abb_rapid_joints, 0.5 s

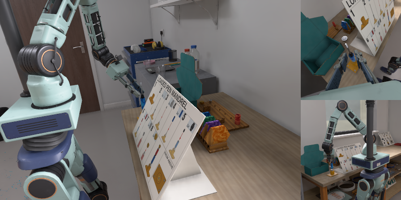R joints -47 36 15 126 113 -61 162, 365 184 164, 52 -52 -68, -71 -71 -1, 29. Torso joints 442. Base. Camera 237 -737 501, 18 90 -39, 97 -23 -9
MoveAbsJ [-47.2,35.7,14.7,126.4,113.5,-61.5,161.9], vmax, fine, tool0;
g_MoveTo 29.2;
Set_torso [442.5];
Set_base [0.0,0.0,0.0];

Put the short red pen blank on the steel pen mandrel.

MoveAbsJ [-53.3,36.3,16.8,120.8,118.7,-78.1,149.8], vmax, fine, tool0;
g_MoveTo 39.2;
